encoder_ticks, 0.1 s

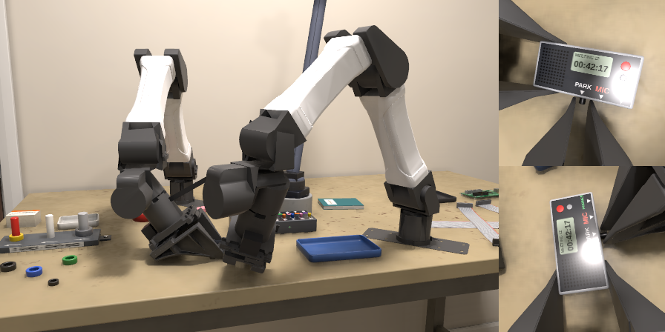R joints 29 33 101 47 54 88, 324 3 15, -30 51 -81, 86 51 1, 50. L joints 25 29 100 50 64 51, 336 57 17, -17 -40 -90, -47 84 -29, 15. Camera 950 430 302, -85 -49 -18, -50 86 0
2379,2422,3197,2580,2660,3054,50,2329,2378,3183,2621,2777,2628,15

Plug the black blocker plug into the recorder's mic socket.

2379,2422,3197,2580,2660,3053,40,2329,2378,3183,2620,2777,2629,0
